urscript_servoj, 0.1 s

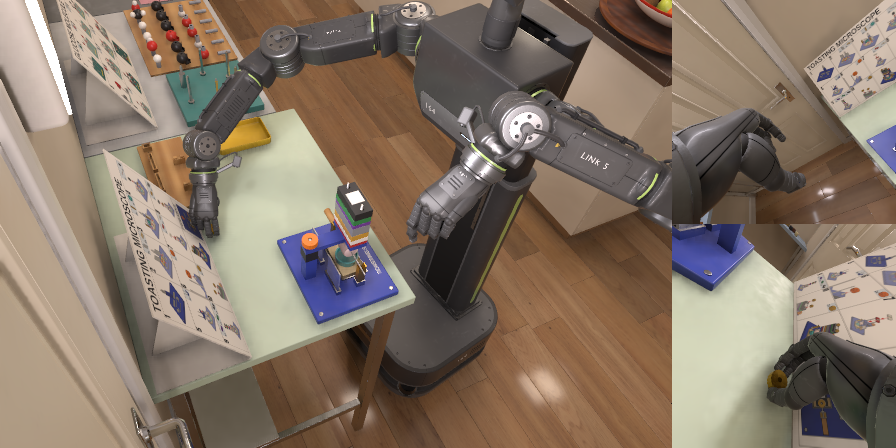R joints 75 37 -102 57 126 -42 -61, 621 -214 14, 0 0 -100, 49 87 0, 21, tips 13 20 105, 20 54 106, 5 54 106, -8 34 56, -17 33 50. L joints 143 66 -110 112 95 -81 43, 471 280 420, 0 0 -100, -100 4 0, 33, tips 13 -8 105, 12 -70 105, 5 -37 62, -9 -34 56, -18 -33 50. Torso joints 740. Base. Camera 926 606 1046, -41 -50 -76, -81 58 6
servoj([1.3169, 0.6509, -1.7765, 1.0022, 2.2002, -0.7269, -1.0621]) # right
rq_move(188) # right
set_thumb([0.013, 0.020, 0.105]) # right
set_index([0.020, 0.054, 0.106]) # right
set_middle([0.005, 0.054, 0.106]) # right
set_ring([-0.008, 0.034, 0.056]) # right
set_little([-0.017, 0.033, 0.050]) # right
servoj([2.4871, 1.1519, -1.9231, 1.9601, 1.6510, -1.4153, 0.7499]) # left
rq_move(151) # left
set_thumb([0.013, -0.008, 0.105]) # left
set_index([0.012, -0.070, 0.105]) # left
set_middle([0.005, -0.037, 0.062]) # left
set_ring([-0.009, -0.034, 0.056]) # left
set_little([-0.018, -0.033, 0.050]) # left
set_torso([0.740])
set_base([0.000, 0.000, 0.0000])

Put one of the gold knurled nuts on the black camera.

rq_move(236) # right
set_thumb([0.013, 0.028, 0.102]) # right
set_index([0.020, 0.052, 0.104]) # right
set_middle([0.005, 0.050, 0.104]) # right
set_ring([-0.008, 0.034, 0.054]) # right
set_little([-0.018, 0.033, 0.050]) # right
rq_move(152) # left
set_thumb([0.013, -0.008, 0.104]) # left
set_little([-0.017, -0.032, 0.049]) # left
set_base([0.000, 0.000, 0.0005])
